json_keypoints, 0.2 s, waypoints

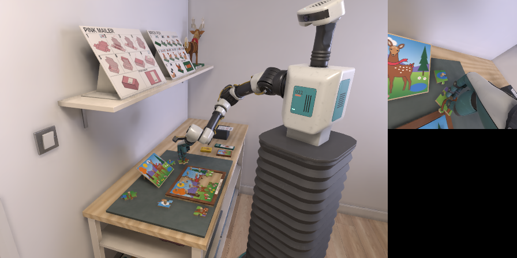R 197 -587 81, 0 -1 -100, -20 -98 1, 4, tips 15 37 124, 25 53 126, 7 57 125, -10 41 59, -22 41 54. Base. Camera 971 403 742, -61 -71 -36, -76 65 1
{"arm": {"points": [196.7, -586.6, 201.4, 199.0, -575.8, 81.4, 194.3, -599.0, 81.5], "thumb": [15.0, 36.5, 124.2], "index": [24.5, 53.5, 125.7], "middle": [6.6, 56.9, 124.7], "ring": [-9.8, 41.4, 59.3], "little": [-21.8, 40.8, 53.6]}, "base": [0.0, 0.0, 0.000]}

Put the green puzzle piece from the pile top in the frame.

{"arm": {"points": [209.6, -488.8, 200.6, 207.1, -479.3, 80.6, 213.2, -498.3, 80.7], "thumb": [16.3, 42.0, 122.8], "index": [23.6, 50.2, 124.6], "middle": [6.4, 55.0, 123.9], "ring": [-10.0, 40.7, 61.0], "little": [-21.6, 40.9, 53.4]}, "base": [0.2, 0.2, 0.001]}
